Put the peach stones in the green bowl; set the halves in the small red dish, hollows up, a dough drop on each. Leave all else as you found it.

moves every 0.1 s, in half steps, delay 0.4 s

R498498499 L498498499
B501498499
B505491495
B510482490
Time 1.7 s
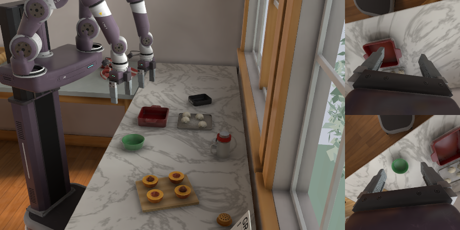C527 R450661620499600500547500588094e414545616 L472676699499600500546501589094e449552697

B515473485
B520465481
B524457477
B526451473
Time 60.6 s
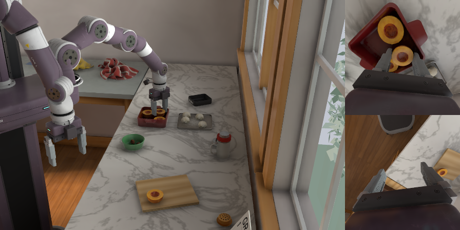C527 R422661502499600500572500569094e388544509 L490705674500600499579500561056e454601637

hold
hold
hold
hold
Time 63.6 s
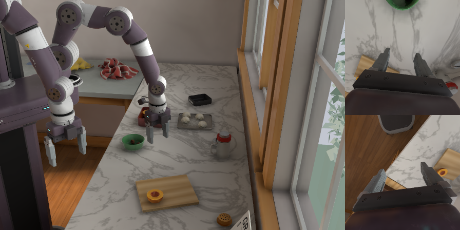C527 R422661502499600500572501569094e388544509 L490689579500600501579499562066e457570580

L497506387
L499506386496500501500
L500504387
L498506391497500499500
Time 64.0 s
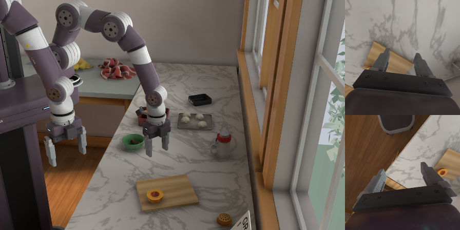C527 R422661502499600500572501569094e388544509 L490690555500600502579499562066e457572566

L497516394
L497528404
L499538436
L499540469
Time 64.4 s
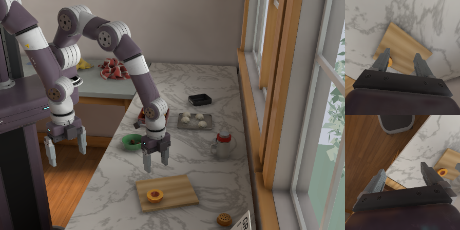C527 R422661502499600500572501569094e388544509 L490691532499600501579500562066e456577552

L498530489
L498518497
hold
hold
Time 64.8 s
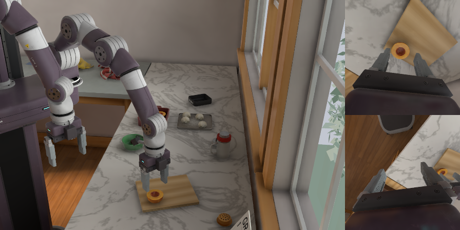C527 R422661502499600500572500569094e388544509 L490697513499600501579500562066e455586542

hold
L498500501
L498504501
L498508501
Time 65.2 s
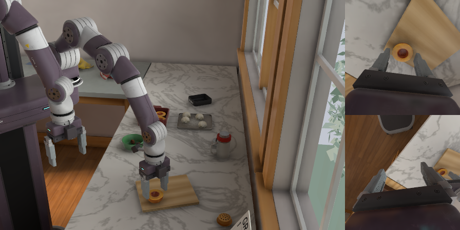C527 R422661502499600500572501569094e388544509 L490702512499600500579500562066e456590540

L498508501
L498508501
L498508501
L498508501
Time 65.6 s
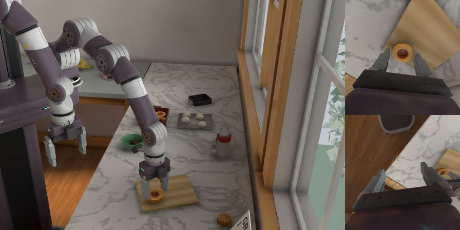C527 R422661502499600500572500569094e388544509 L490703512500600500579500562066e456591540

L498506501
L497506499
hold
hold
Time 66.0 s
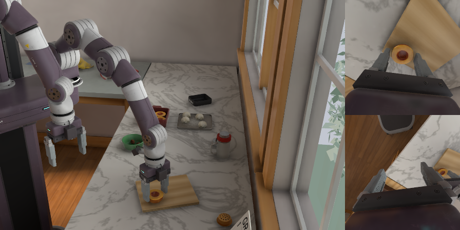C527 R422661502499600500572500569094e388544509 L490705512500600500579500562066e456593540

hold
hold
hold
L498498504
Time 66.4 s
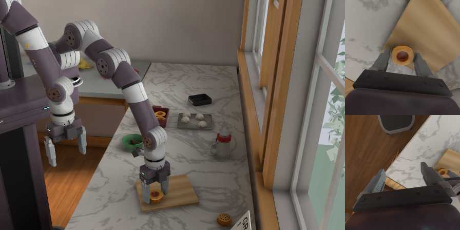C527 R422661502499600500572500569094e388544509 L490706512500600500579500562066e457594540

hold
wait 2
L497498499499500498497
hold
L497496499500500500497
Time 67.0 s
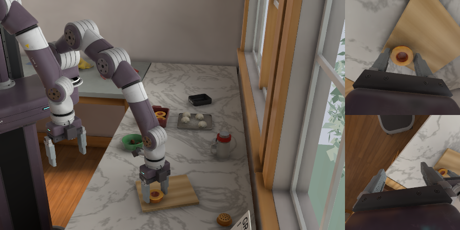C527 R422661502499600500572500569094e388544509 L490706513500600500579500562066e457594540

hold
L498498501500500500497
hold
hold
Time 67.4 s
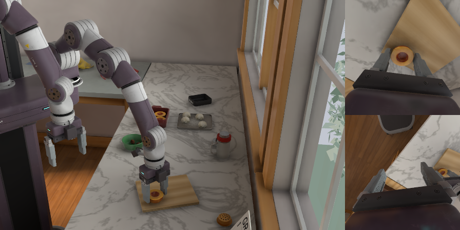C527 R422661502499600500572500569094e388544509 L490707513500600500579500562059e456594540

L498498501500500500497
hold
hold
L497498499
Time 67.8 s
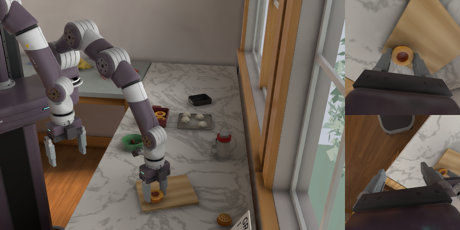C527 R422661502499600500572500569094e388544509 L490706513500600500579500561057e457594540

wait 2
L498476501
L497452507
L495434532
L490432562
L489450586
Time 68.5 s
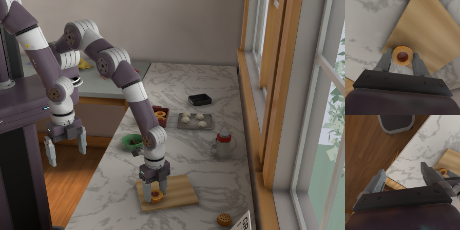C527 R422661502499600500572500569094e388544509 L490706513500600500579500561055e457594540

L489476600e497460557
L489490608e496474560
L488492609
L486494610
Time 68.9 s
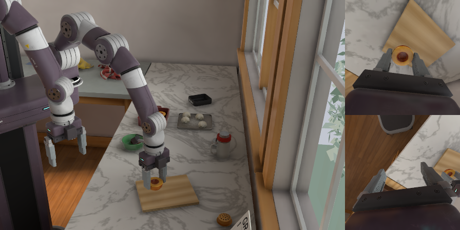C527 R422661502499600500572500569094e388544509 L489695519500600499579500562055e455582545

L485494613
L487494611
L487496611
L487498611
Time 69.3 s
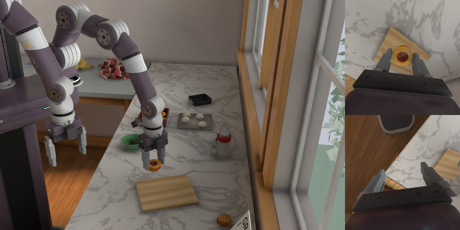C527 R422661502499600500572500569094e388544509 L488691540500600499579501562055e454574558

L486498610
L487500611
L485502613504500499500
L485502613
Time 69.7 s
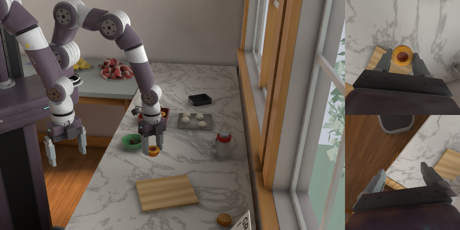C527 R422661502499600500572500569094e388544509 L485690564500600499579501562055e455570572

L487500611
L487502611
L487504611
L486504610
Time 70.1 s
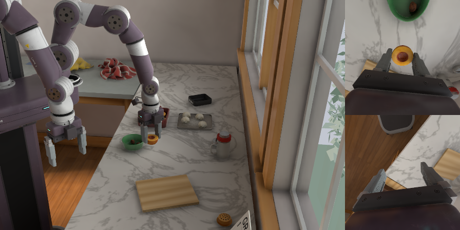C527 R422661502499600500572500569094e388544509 L483691586500600499579501562055e455569586

L487504611
L484504611
L485504613
L487506611
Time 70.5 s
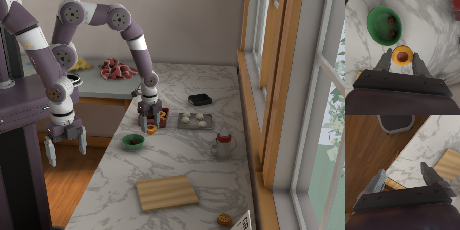C527 R422661502499600500572500569094e388544509 L481692609500600499579501562055e453570601

L487506611
L488506609503500501500
L488506601
L489504581
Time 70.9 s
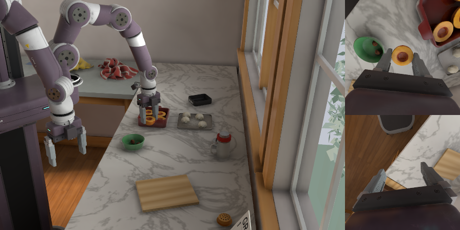C527 R422661502499600500572500569094e388544509 L479693632500600499579501562055e451573615

L491502559
L494500535
L497500517
L500498507
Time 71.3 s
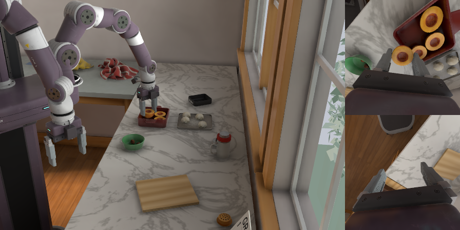C527 R422661502499600500572500569094e388544509 L477695654500600499579501562055e448579627

hold
L498498501
hold
hold
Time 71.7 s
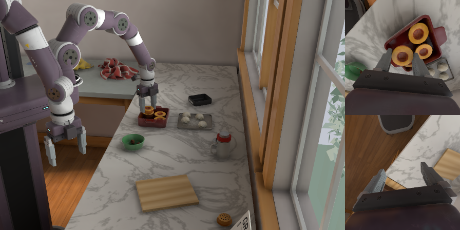C527 R422661502499600500572500569094e388544509 L476695663500600499579500562055e447582632

hold
hold
hold
L499498496
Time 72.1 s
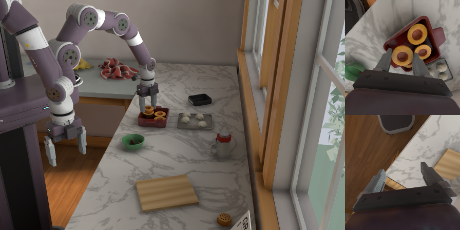C527 R422661502499600500572501569094e388544509 L476695664500600500579500562055e447582632

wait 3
L500514500
L502528499
L502534499
L499534498
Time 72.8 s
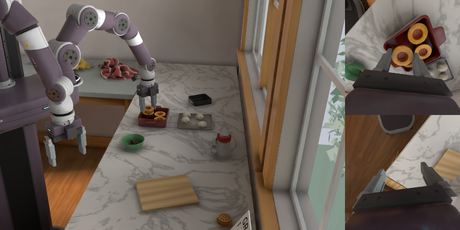C527 R422661502499600500572500569094e388544509 L476695663500600500579500562055e447582632

L492528496
Re502500503 L491522494e496522498
L492518496
L494520494
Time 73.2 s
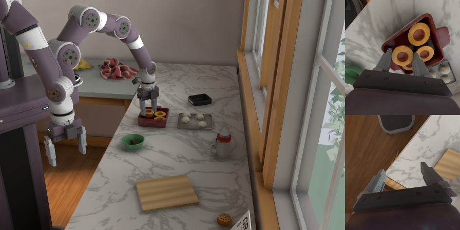C527 R422661502499600500572500569094e388544509 L477701663500600499579500562055e448587633

L497516495
L498508497500500500506
L498502497
L498500497
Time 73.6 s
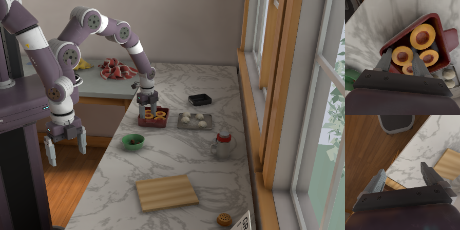C527 R422661502499600500572500569094e388544509 L476706663500600500579500562055e448591633

hold
hold
hold
L498484497
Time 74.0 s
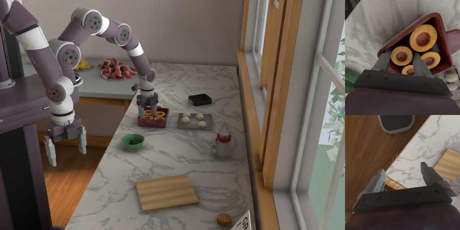C527 R422661502499600500572501569094e388544509 L476708663500600500579500561060e448593633

L498464497
L498442497
L496434498
L497442499
L498458501
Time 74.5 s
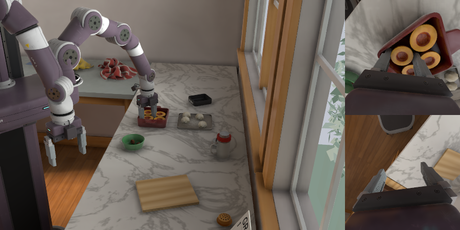C527 R422661502499600500572501569094e388544509 L475707662500600500579500561061e448592633

L500478500
hold
L499498498
hold
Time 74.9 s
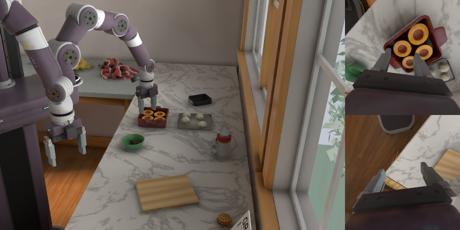C527 R422661502499600500572500569094e388544509 L475695662500600500579500561061e446582631

hold
B499507500
B497520500
B495534500
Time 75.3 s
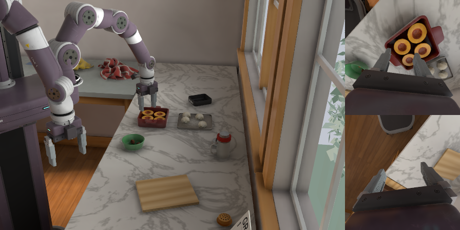C527 R422661502499600500572501569094e388544509 L475693662500600500579500561061e446580631

B494544500
B493552500
B492555500
B492553500
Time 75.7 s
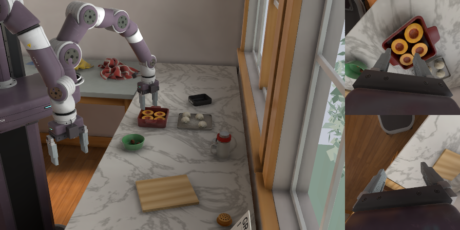C527 R425661505500600501572500569094e390544512 L478692665501600500579499561061e448580633

B493547500
B495538500
B497526500
B498513500
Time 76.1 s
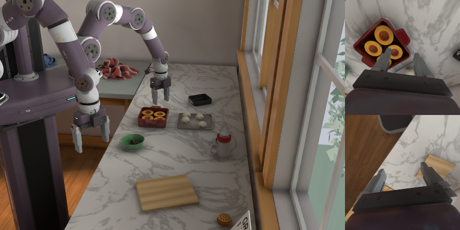C527 R440661524499600500572501569094e403544528 L493693684500600500579500562061e461581650

hold
L495494496
hold
hold
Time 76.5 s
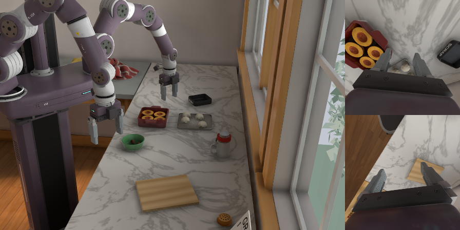C527 R449660536499600500572501569094e414544541 L502693696500600499579500562061e471580663

hold
hold
hold
hold
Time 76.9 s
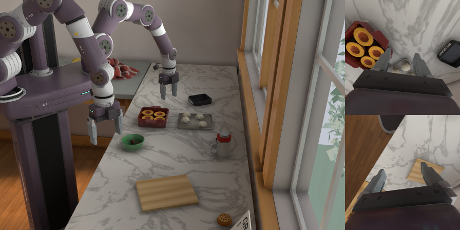C527 R448661535499600500572500569094e414544542 L501692695500600500579500562061e472580664

L510498482500504500486
L525498462500506500500
L539498439500510500500
L548496423500514500500
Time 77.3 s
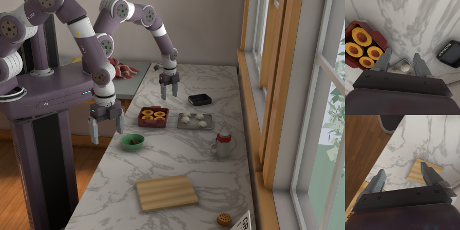C527 R448661535499600500572501569094e414544542 L501693696500600500579500562061e472580664

L554496414500514500500
L555502413500514500500
L549524425499514498500
L536544443499510498500
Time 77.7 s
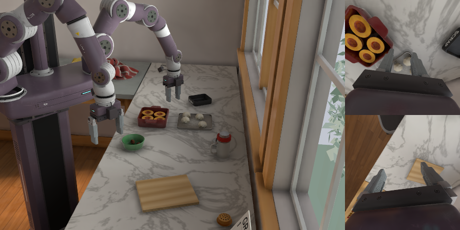C527 R448661535499600500572501569094e414544542 L508693686500600500582500557047e475579660

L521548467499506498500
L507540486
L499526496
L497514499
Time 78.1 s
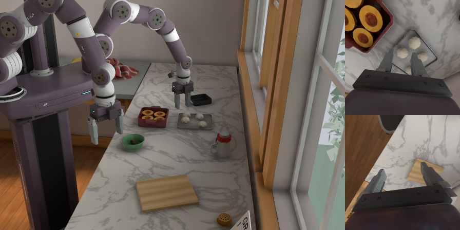C527 R448661535499600500572500569094e414544542 L519696670500600500588500548047e483580650

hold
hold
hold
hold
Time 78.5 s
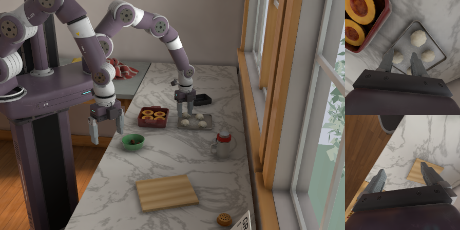C527 R448661535499600500572501569094e414544542 L521704667500600500588500547047e486588648

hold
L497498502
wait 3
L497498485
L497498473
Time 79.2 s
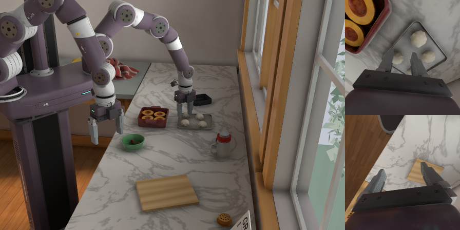C527 R448661535499600500572501569094e414544542 L520704667500600500588500547047e486588649

L496498472
L496498476
L496498483
L498498489
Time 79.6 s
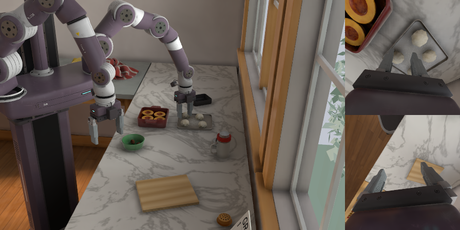C527 R448661535499600500572501569094e414544542 L520705665500600500588500547047e486588648

hold
hold
hold
L498500501
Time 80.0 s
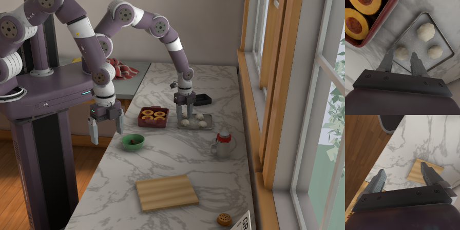C527 R448661535499600500572501569094e414544542 L520705661500600500588500547047e487587645

L497504499
L497508499
L497510499
L498508501
L498508501
L497508499
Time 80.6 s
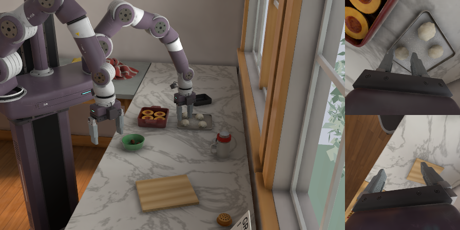C527 R448661535499600500572500569094e414544542 L520705661500600500588500547047e487587645

L499508498
L499508498
L497508499
L497506499
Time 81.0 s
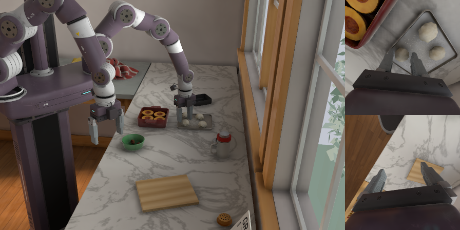C527 R448661535499600500572500569094e414544542 L520708661500600500588500547047e488590645

hold
hold
hold
L497498499500500500497
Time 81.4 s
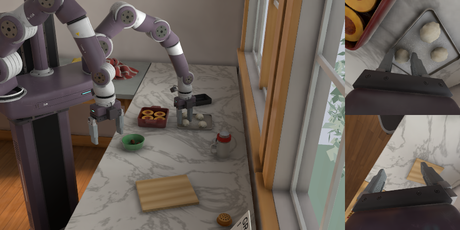C527 R448661535499600500572500569094e414544542 L520710660500600500588500547047e488592645

L498498501500500500496
L498498501
L497498499500500500497
L497498499
L497498499500500500497
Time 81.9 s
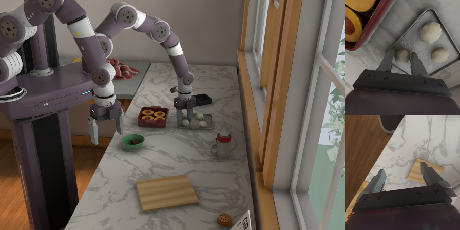C527 R448661535499600500572500569094e414544542 L520710660500600500588500547043e488592645

hold
hold
hold
hold
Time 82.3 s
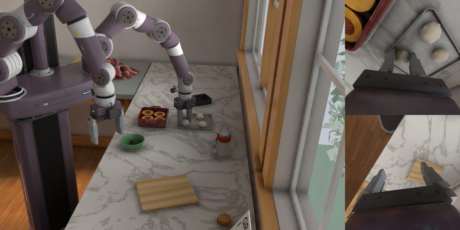C527 R448661535499600500572501569094e414544542 L520710660500600500588500547040e488592645

L497498499500500500497
L497498499500500500496
L497498499500500500509
L498498501500500500497
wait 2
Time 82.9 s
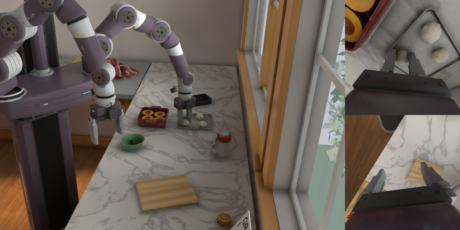C527 R448661535499600500572501569094e414544542 L520710660500600500588500547036e488592645

L497498499499500498496
L497498499499500498509
hold
L499498498500500500497
L499498498500500500509
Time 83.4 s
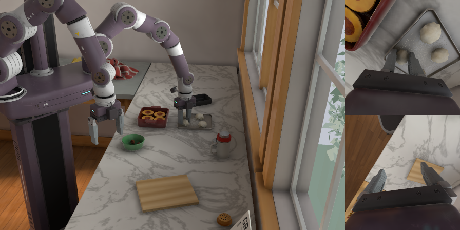C527 R448661535499600500572500569094e414544542 L520710661500600500588500547034e488592645

hold
hold
L498476501
L496450501
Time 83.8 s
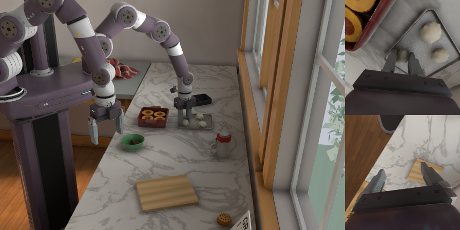C527 R448661535499600500572500569094e414544542 L520710660500600500588500547033e488592646

L481428500500498500500
L463420498500496500500
L433440496501490502500
L407468497499486503500
L398488498498484501500
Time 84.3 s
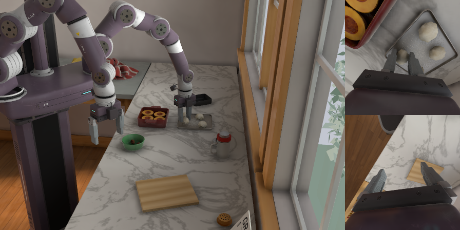C527 R448661535499600500572501569094e414544542 L520706661501600500588500547033e487588645

L403500499498484501500
L421504499501488502500e464490507
L444502499501492502500e473494503
L465500497501494502500e483496504
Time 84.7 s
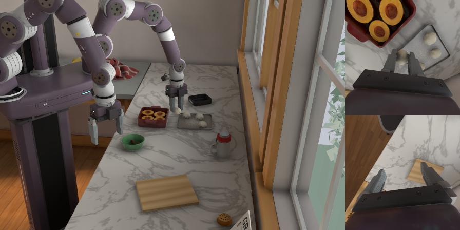C527 R448661535499600500572501569094e414544542 L507694660501600500585499553033e479574645

L480498499e492500503
hold
hold
hold
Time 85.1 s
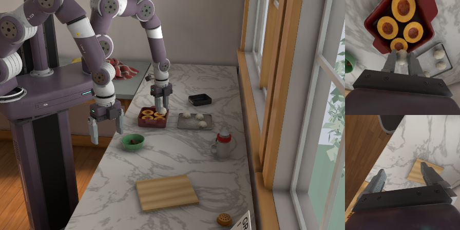C527 R448661535499600500572501569094e414544542 L491694660501600500580500560033e471571646

L496512501499498498500
L491526501499496498500
L492530503
L496526501
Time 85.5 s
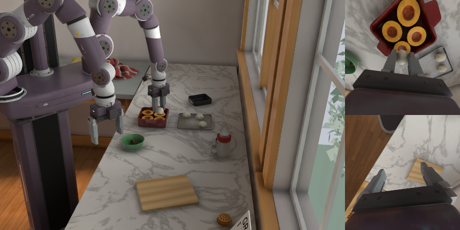C527 R448661535499600500572501569094e414544542 L489694660500600500579500561033e470570646

L497522499
L497518499
L497512499
L497504499500498500514
